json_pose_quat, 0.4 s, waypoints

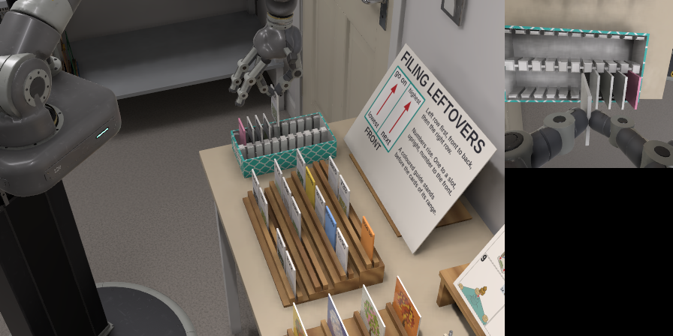R 288 545 970, -6 -8 -99, -66 -74 10, 0, tips 0 -13 175, 30 95 176, 0 9 178, -30 95 176. Base. Camera 1039 -619 1946, -43 61 -67, 84 54 -5
{"arm": {"position": [0.288, 0.545, 0.970], "rotation": [0.049, 0.934, -0.354, -0.016], "gripper": 0.000, "thumb": [0.000, -0.013, 0.175], "index": [0.030, 0.095, 0.176], "middle": [0.000, 0.009, 0.178], "ring": [-0.030, 0.095, 0.176]}, "base": [0.000, 0.000, 0.000]}

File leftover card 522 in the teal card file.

{"arm": {"position": [0.287, 0.545, 0.936], "rotation": [0.050, 0.935, -0.350, -0.018], "thumb": [0.000, -0.005, 0.172], "middle": [0.000, -0.004, 0.171]}}
